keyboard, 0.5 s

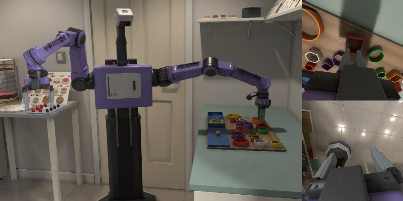R -492 279 1302, 0 100 0, -99 0 -15, 94. L 644 488 1768, -1 100 1, 4 1 -100, 17. Camera 1344, 0 20 98, 100 2 0

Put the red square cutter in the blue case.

L> d2 s1
